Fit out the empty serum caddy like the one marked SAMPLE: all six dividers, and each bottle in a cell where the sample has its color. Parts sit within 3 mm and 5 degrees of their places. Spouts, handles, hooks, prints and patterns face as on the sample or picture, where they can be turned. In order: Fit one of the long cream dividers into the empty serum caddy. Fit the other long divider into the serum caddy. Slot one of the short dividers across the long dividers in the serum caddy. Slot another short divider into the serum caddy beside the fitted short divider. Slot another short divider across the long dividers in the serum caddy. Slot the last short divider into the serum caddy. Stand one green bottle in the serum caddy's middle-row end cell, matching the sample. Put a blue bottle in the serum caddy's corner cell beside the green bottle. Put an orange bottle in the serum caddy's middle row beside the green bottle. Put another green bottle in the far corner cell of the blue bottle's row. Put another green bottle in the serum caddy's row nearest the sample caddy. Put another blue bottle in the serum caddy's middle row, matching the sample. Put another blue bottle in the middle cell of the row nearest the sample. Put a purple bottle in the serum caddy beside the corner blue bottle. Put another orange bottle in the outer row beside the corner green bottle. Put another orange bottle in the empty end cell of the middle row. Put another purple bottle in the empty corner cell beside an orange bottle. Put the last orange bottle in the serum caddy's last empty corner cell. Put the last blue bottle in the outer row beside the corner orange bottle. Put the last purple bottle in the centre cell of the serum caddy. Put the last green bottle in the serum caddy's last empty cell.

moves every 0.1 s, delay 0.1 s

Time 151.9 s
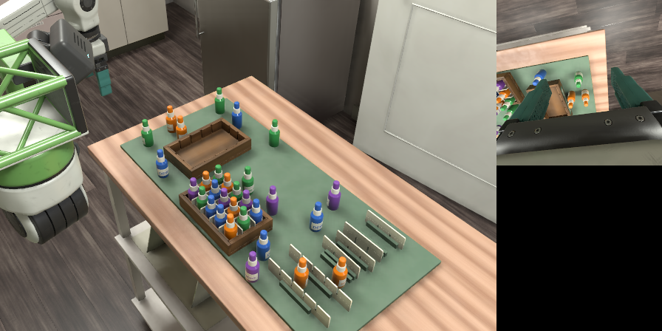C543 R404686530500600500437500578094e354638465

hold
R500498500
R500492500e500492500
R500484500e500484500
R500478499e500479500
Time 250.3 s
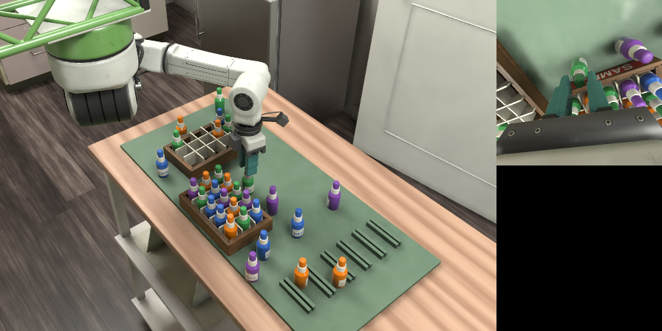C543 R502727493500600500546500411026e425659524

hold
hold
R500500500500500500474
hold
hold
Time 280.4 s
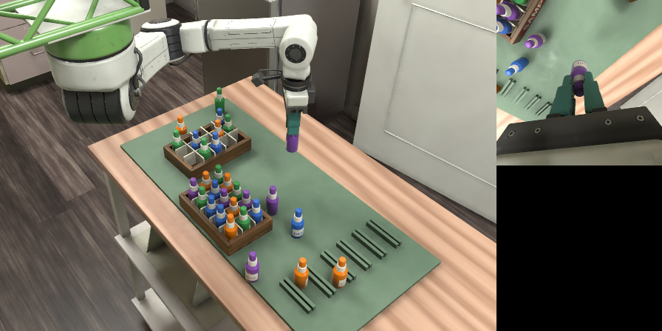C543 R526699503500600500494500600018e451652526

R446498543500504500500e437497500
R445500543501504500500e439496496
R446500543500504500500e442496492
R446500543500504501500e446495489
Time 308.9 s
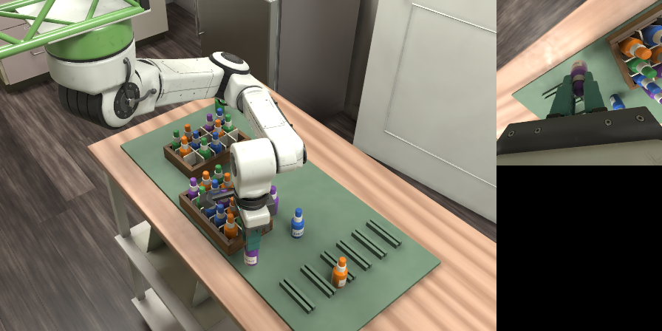C543 R503714426500600499474501597019e488664506

R478464549501534500500
R476473554500537500500
R476483554500536501500e424454537
R477490552500534501500e418469525
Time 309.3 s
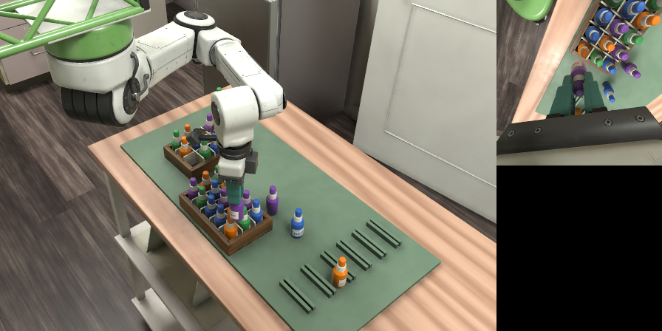C543 R494700447501600499524500597019e469646523

R477495550501533500500e412494513
R477498548500532500500e411506503
R478500548500531500500e415504494
R479500549501531500500e420503488
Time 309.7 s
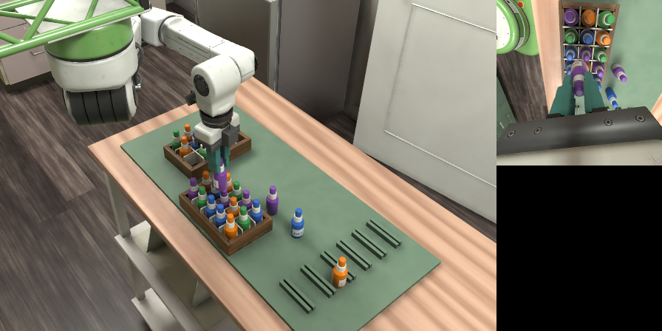C543 R484698468500600499566501576019e433640529

R479500549501532500500e429504482
R478500549501532500500e436506477
R478500549500532500500
R477500550500532500500
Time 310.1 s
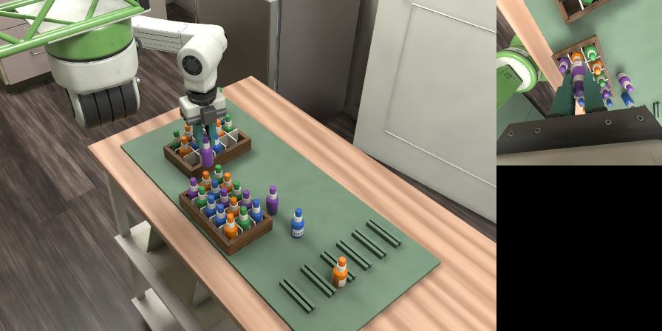C543 R475699489500600500592500539019e401642521

R477503551501529500500
R479507547501524500500
R486510532500517500500
R493510517500511500500
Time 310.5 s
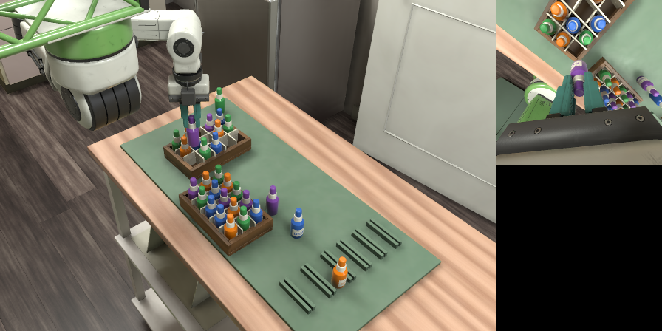C543 R465701509500600500600500502019e384638512

R497506506
R499502502
hold
hold
hold
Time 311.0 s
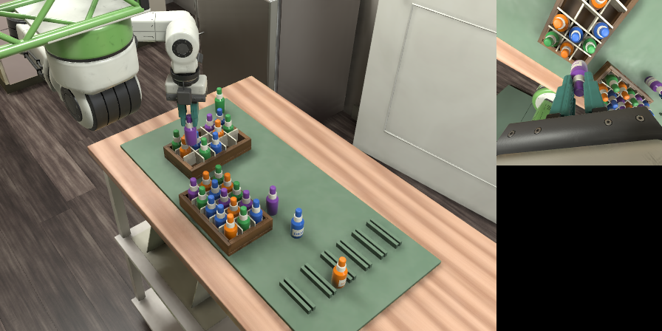C543 R464703512500600500600500495019e382638511

R501507500
R501516501
R501525501
R500529500
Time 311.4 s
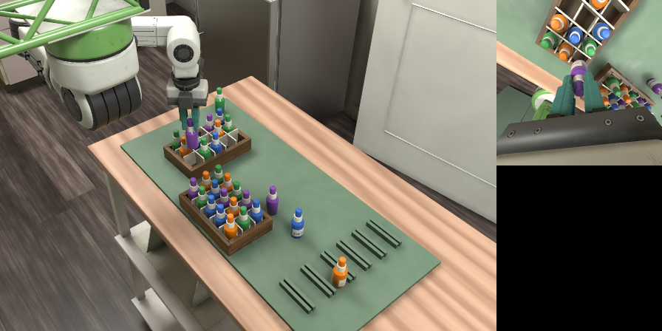C543 R464708512500600500600500495019e382640511

R500525499
R500520500
R500522500
R500526500
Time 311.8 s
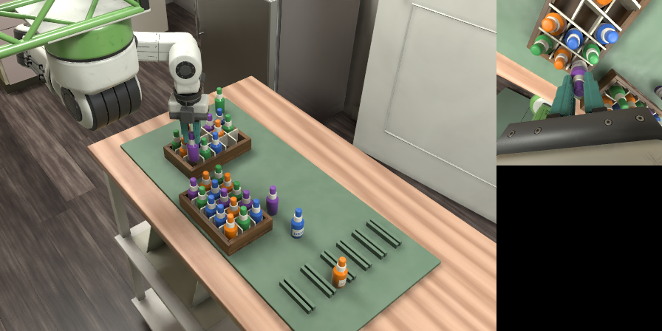C543 R464718512500600500600500495019e383647510

R500523500
R500516499
R500508499
R500502500
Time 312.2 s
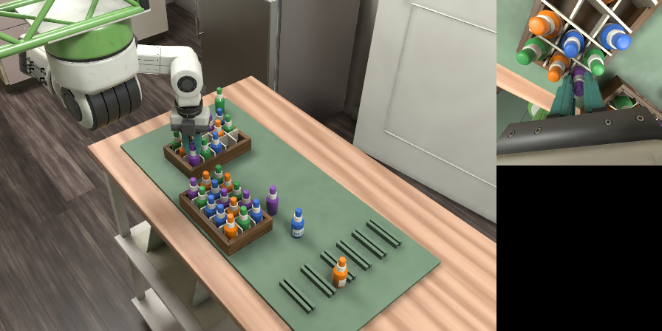C543 R464727512500600500600500495019e384652509

hold
hold
R500500500500501500510
R500500500500501500508
hold
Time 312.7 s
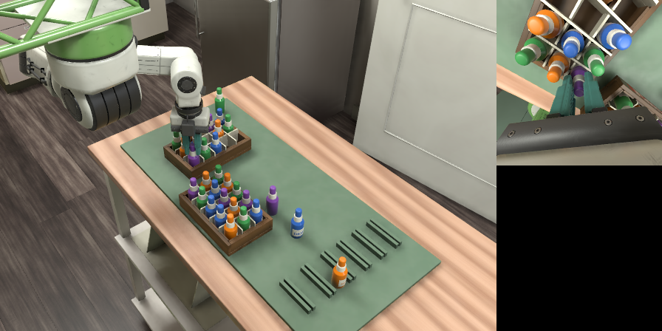C543 R464727512500600500600500494019e384652509

hold
hold
R500500500
hold
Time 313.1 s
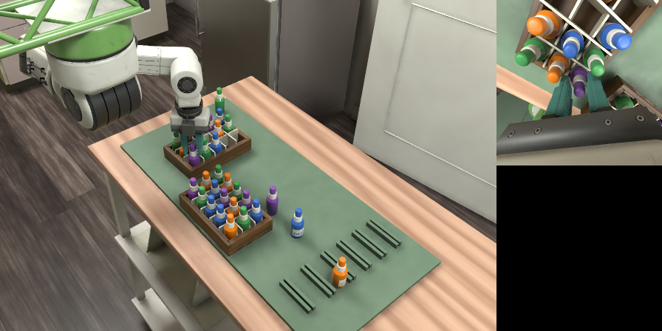C543 R464727512500600500600500494027e384652509

hold
R500491500
R500482500
R502475498
R506473494
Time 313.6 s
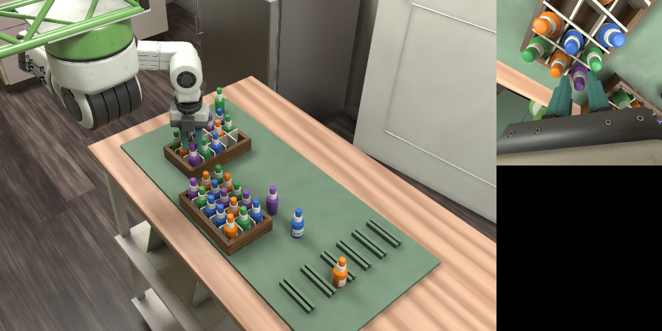C543 R465722512500600500600500494027e383650509

R518477481500502500500
R530486468500503500500
R540494458500505500500
R544498453500507500500
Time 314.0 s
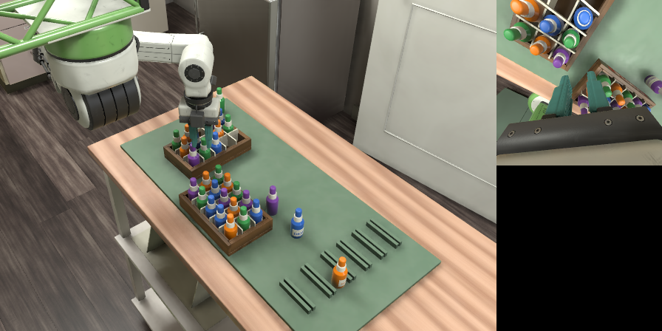C543 R474714502500600500600500491027e390648514

R546499451500509500500
R546500451500510500500
R546500451500510500500e580512512
R546500451500510500500
